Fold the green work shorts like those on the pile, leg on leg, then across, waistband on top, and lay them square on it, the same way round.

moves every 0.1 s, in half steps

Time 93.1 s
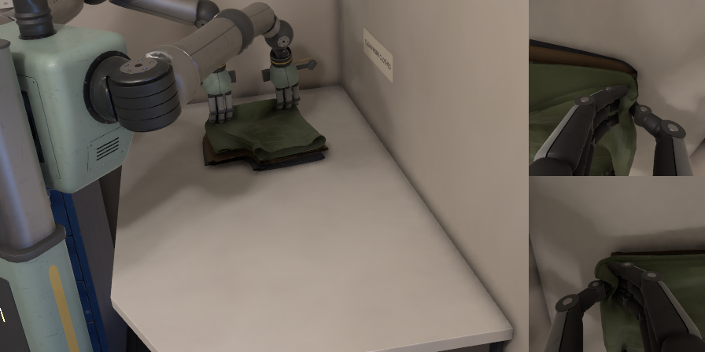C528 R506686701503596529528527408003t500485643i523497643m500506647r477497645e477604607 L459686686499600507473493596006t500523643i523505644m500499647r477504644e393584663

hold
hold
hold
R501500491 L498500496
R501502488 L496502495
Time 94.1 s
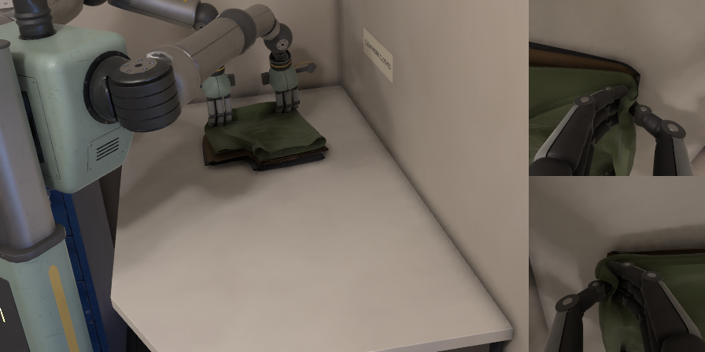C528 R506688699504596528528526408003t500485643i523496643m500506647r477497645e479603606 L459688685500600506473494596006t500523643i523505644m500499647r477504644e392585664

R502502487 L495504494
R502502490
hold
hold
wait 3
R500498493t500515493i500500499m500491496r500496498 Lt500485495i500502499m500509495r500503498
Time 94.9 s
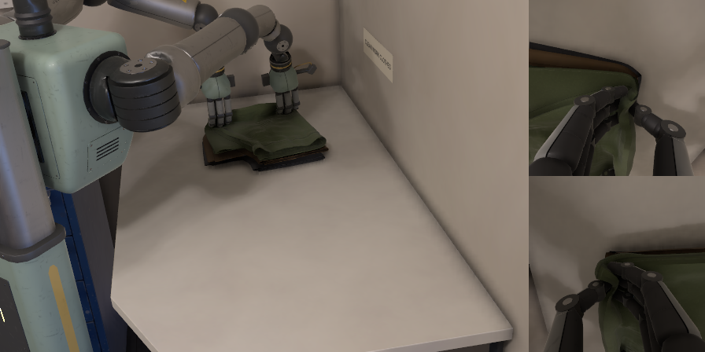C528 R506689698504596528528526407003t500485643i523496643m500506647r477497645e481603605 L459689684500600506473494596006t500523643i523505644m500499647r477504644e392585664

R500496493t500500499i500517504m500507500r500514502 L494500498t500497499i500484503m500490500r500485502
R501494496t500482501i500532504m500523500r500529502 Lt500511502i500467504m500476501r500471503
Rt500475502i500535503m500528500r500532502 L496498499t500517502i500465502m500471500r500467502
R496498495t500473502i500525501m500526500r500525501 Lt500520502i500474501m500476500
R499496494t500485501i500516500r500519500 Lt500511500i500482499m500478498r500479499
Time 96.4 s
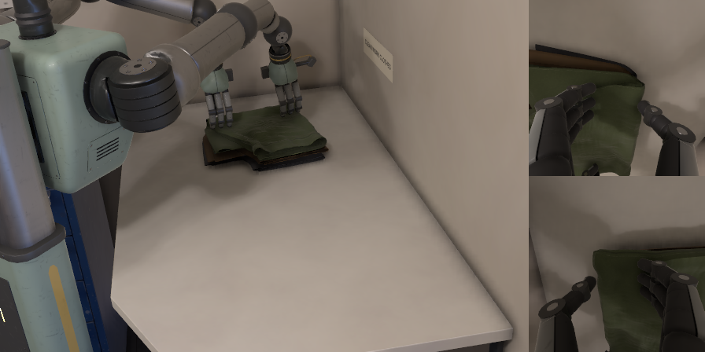C528 R506683699504596528527526407061t500460645i523538647m500538647r477541646e480600605 L458684685499600506473494596061t500540645i523462647m500461646r477459647e391583664

R497474493 L498476499t500492499i500504500m500504500r500503500
R500476493r500497501 L497474498t500499500i500501500m500501500r500503500
R502472490 L497470493t500501500i500499500
R505468486497500501500r500499500 L497466491
R506466485 L495464489
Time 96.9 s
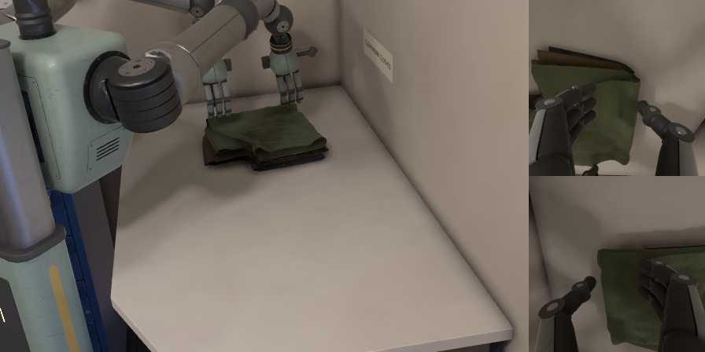C528 R507675697504596527527525407061t500460645i523538647m500538647r477538647e481595605 L457676684499600506473494596058t500538645i523462647m500462646r477461647e389578664

R506468487 L494464491
R507468486 L496464492t500501500
R507468486498500499500 L496466492
R507466486 L497464491
R505470486 L495468489
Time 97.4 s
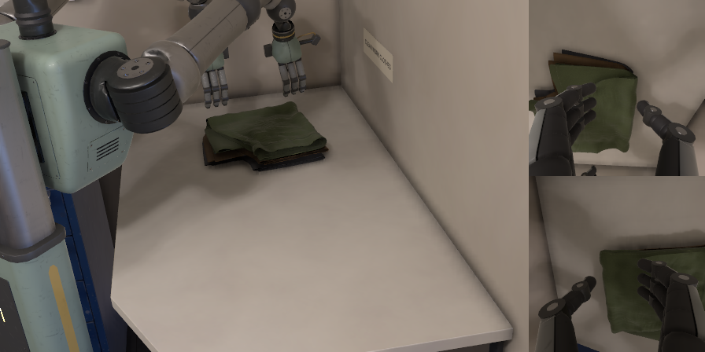C528 R510667695504596526528524407061t500460645i523538647m500538647r477538647e483589603 L456667682499600506473494596059t500539645i523462647m500462646r477461647e387573663

R502480490 L495480494
L498492496
hold
hold
hold
hold
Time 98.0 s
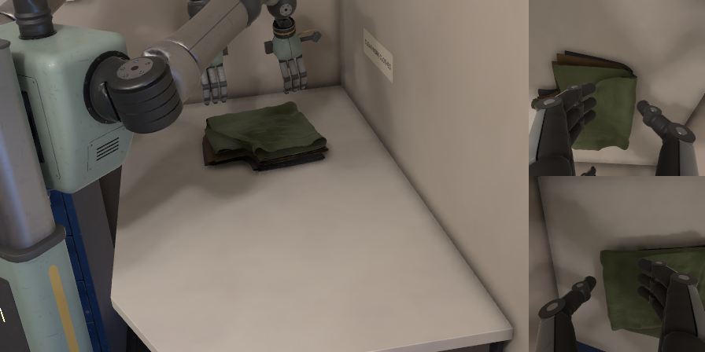C528 R510665695504596526528524407061t500460645i523538647m500538647r477538647e483588602 L456665682499600506473494596059t500539645i523462647m500462646r477461647e386571662

R497498493
R496498492
hold
hold
hold
R500492486499502502500t500497500i500504500m500504500r500503500 L493496495500502500500t500504500i500497500m500496500r500497500e501494496
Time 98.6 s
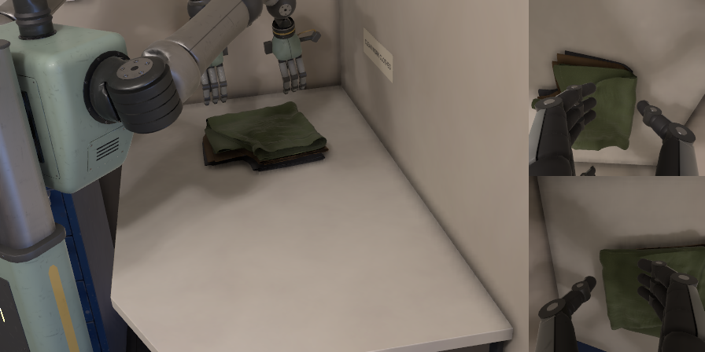C528 R509665694504596526527524407061t500460645i523538647m500538647r477538647e484587602 L456665682499600506473494596059t500539645i523462647m500462646r477461647e386571662

R501486474t500493500i500507500m500507500r500507500 L488492492t500507500i500493500m500493500r500494500
R504480466499504502500t500490500i500510500m500510500r500510500 L485486490500502500500t500510500i500490500m500490500r500491500
R505478462499506502500t500488500i500511500m500511500r500511500 L484486489500502500500t500512500i500489500m500489500r500489500
R504476459497506501500t500488500i500512500m500512500r500512500 L482488490500504500500t500513500i500489500m500488500r500488500
R505474457497506501500t500488500i500512500m500512500r500512500 L481486489501504498500t500513500i500488500m500488500r500488500
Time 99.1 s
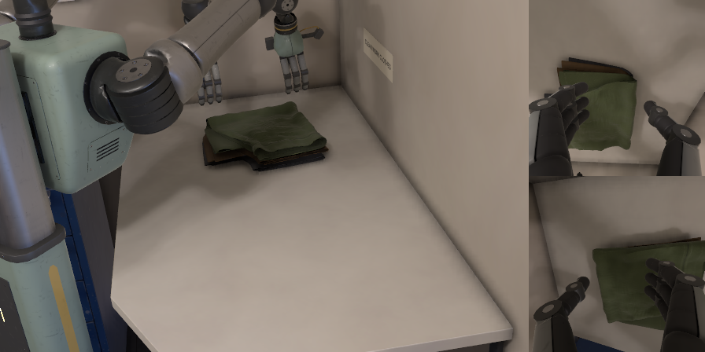C528 R511660686504597524523523405086t500448645i523551647m500551647r477551647e492581594 L453663680500600506475494597084t500551645i523449647m500449647r477449647e382568663

R505472455498506503500t500487500i500511500m500511500r500512500 L480484486501504498500t500513500i500488500m500488500r500488500
R506470449498508503500t500486499i500511499m500511499r500511499 L477482487502504501500t500512500i500488500m500489500r500489500
R508470447498508503500t500488499i500511499m500511499r500511499 L476482486502504501500t500511500i500489500m500489500r500489500
R507470444496508502500t500490500i500511500m500510500r500511500 L476480486500504500500t500511500i500490500m500490500r500490500
R505470443496508502500t500492500i500509500m500508500r500509500 L474480485500504500500t500510500i500492500m500491500r500491500
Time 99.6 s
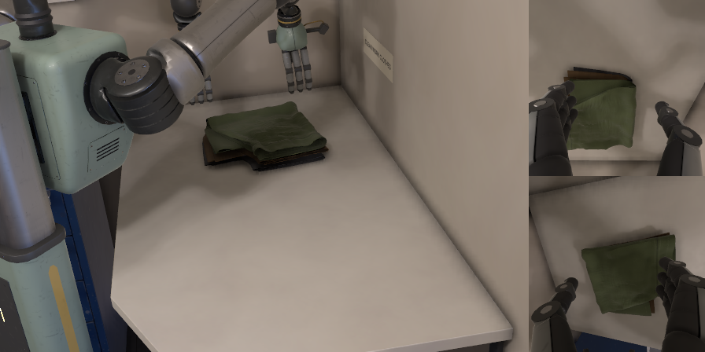C528 R513653673504597522516521404121t500431645i523569647m500569647r477569646e502573583 L447658677500600507479493598120t500569645i523431647m500431647r477431647e375564664

R502470441497508505500t500494500m500505500 L474480485501504498500m500495500
R502470438497510505500 L474480485501506498500r500498500
R503472436496510502500 L473480483500506500500
R501476435496510502500t500499500e517474454 L472478481502504501500
R501478435496510502500 L473478483502504501500
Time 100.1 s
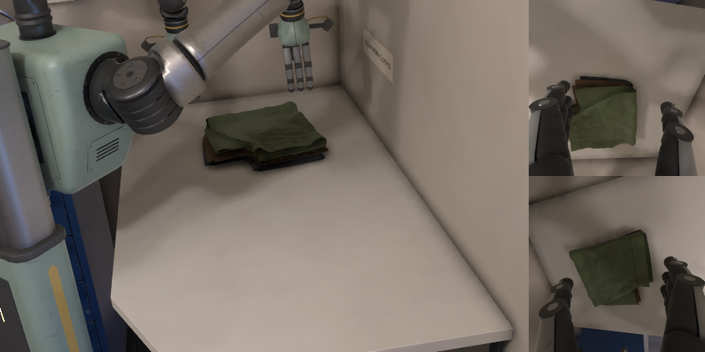C528 R514646656503598519506519402126t500425645i523574647m500574646r477574646e510567568 L440653672501600508484492598126t500576645i523426647m500426647r477426647e367560664

R499480431495510504500e517480451 L473480483500506500500
R497484430495512504500e513478450 L473480483500506500500
R496486432496512502500e511480449 L473478483500506500500
R493488432498510503500 L471478485501504498500
R493490432497510505500 L473478483501504498500e475476487
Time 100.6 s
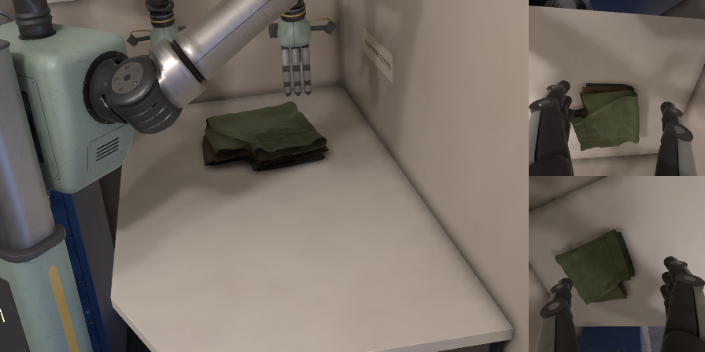C528 R514642638502599516495516401126t500424645i523574647m500574646r477574646e515562552 L433647668502600509489491599126t500576645i523426647m500426647r477426647e359557664

R494492435495510504500e507490454 L474480485500504500500e479468481
R493494437496510502500e502482455 L474480485500506500500e479476485
R490494437496510502500e505490455 L474482485
R490496440496510502500e508500457 L475484487500504500500
R493498444496510502500 L476484488502504501500
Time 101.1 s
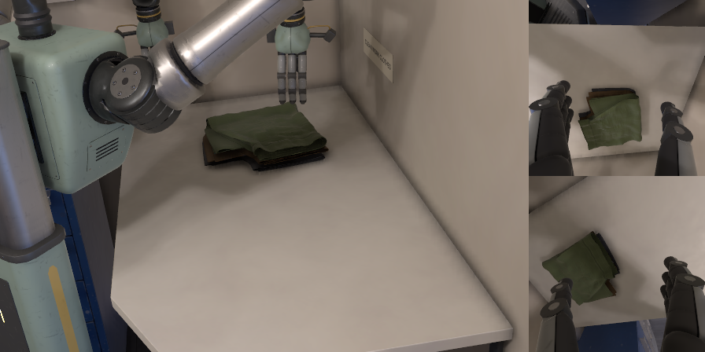C528 R512640621501599513485513402126t500424645i523574647m500574646r477574646e518560538 L426643664503600510493491599126t500576645i523426647m500426647r477426647e352551660

R492498448498508503500 L479484488503504499500
R491498450498508503500e501498464 L482484487501504498500
R490498454496506502500e494488467 L484486489500504500500
R491496460497506501500e498492472 L482488490
R494498467499506502500e502502477 L483488493500502500500
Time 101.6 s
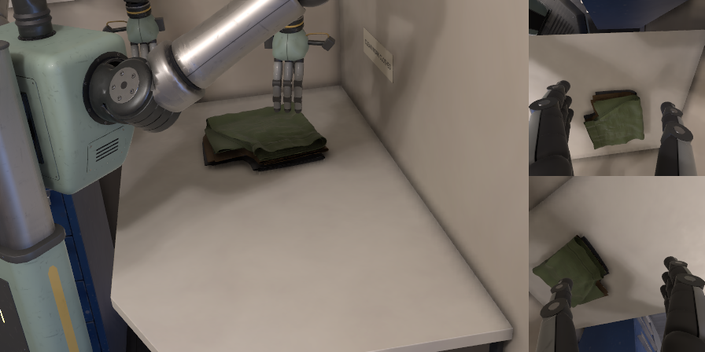C528 R510640608499599511478510403126t500424645i523574647m500574646r477574646e519560527 L422639661503599510496490599126t500576645i523426647m500426647r477426647e347549659

R496500471499504502500 L487490494
R496498481497502501500
L497498498
R497498501
hold
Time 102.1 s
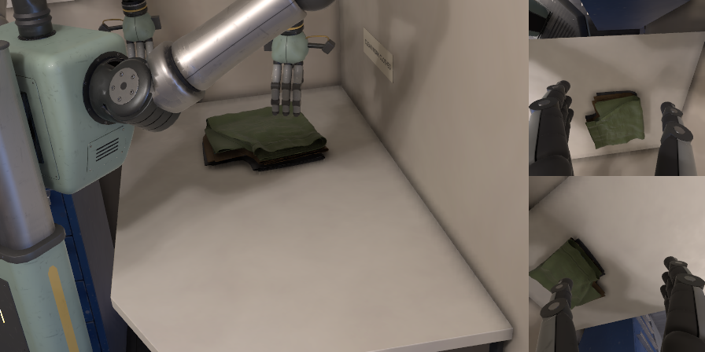C528 R510640604499600510476509403126t500424645i523574647m500574646r477574646e519560524 L420638661503599511497490599126t500576645i523426647m500426647r477426647e345549659

hold
hold
R497498501
R498498503
hold
hold
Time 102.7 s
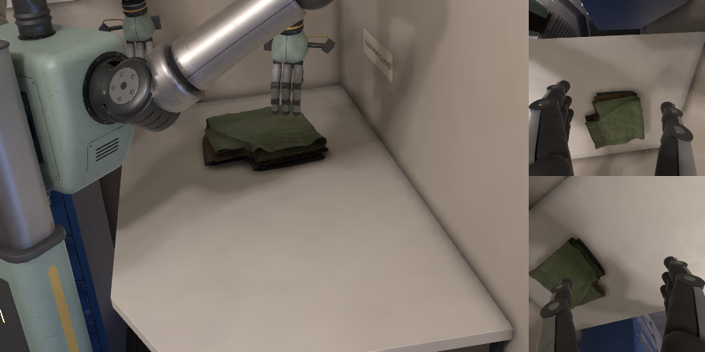C528 R510640604499600509476509403126t500424645i523574647m500574646r477574646e519560524 L420638661503599510497490599126t500576645i523426647m500426647r477426647e345549659

hold
hold
hold
hold
hold
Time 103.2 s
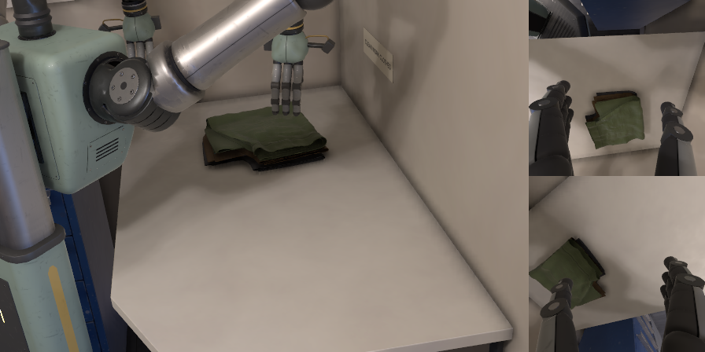C528 R510640604499600510476509403126t500424645i523574647m500574646r477574646e519560524 L420638661503599510497490599126t500576645i523426647m500426647r477426647e345549659

hold
hold
hold
hold
hold
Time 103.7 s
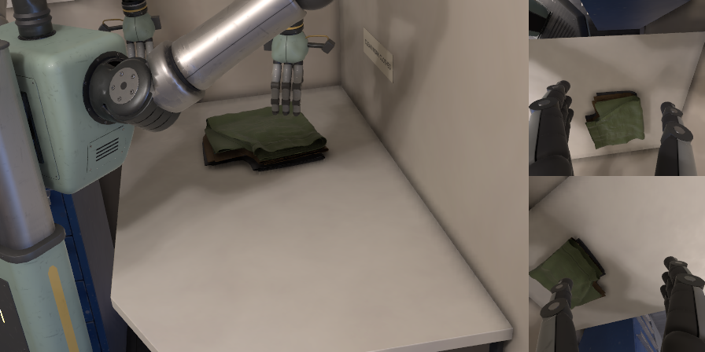C528 R510640604499600510476509403126t500424645i523574647m500574646r477574646e519560524 L420638661503599510497490599126t500576645i523426647m500426647r477426647e345549659

done
